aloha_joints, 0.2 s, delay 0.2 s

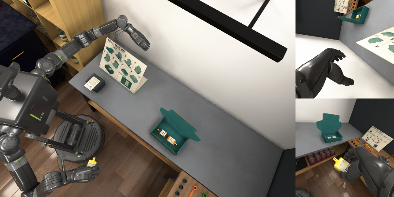R joints 33 43 -1 124 63 -99 33, 422 -246 324, 1 32 -95, 99 15 6, 43, tips 14 18 125, 21 78 125, 4 74 125, -12 71 122, -27 72 110. L joints 59 70 -26 61 87 -69 -77, 527 636 357, 43 37 -82, -70 71 -5, 83, tips 15 2 125, 21 -96 126, 4 -96 126, -13 -96 121, -27 -95 107. Torso joints 372. Base. Camera 657 -235 1374, -1 40 -91, 98 20 8
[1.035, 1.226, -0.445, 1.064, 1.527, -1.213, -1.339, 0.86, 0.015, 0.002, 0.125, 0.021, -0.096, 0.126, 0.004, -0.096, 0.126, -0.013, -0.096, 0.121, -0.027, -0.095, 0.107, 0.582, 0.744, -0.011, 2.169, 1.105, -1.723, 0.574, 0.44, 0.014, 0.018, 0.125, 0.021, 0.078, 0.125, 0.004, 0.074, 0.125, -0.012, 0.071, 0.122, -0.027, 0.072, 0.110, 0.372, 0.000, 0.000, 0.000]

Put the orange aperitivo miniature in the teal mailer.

[0.932, 1.388, -0.401, 0.928, 1.796, -1.294, -1.647, 0.86, 0.015, 0.002, 0.125, 0.021, -0.096, 0.126, 0.004, -0.096, 0.126, -0.012, -0.096, 0.121, -0.028, -0.097, 0.107, 0.582, 0.744, -0.010, 2.168, 1.106, -1.723, 0.574, 0.29, 0.017, 0.034, 0.122, 0.021, 0.067, 0.124, 0.004, 0.069, 0.123, -0.012, 0.071, 0.122, -0.027, 0.073, 0.110, 0.372, 0.000, 0.000, 0.000]
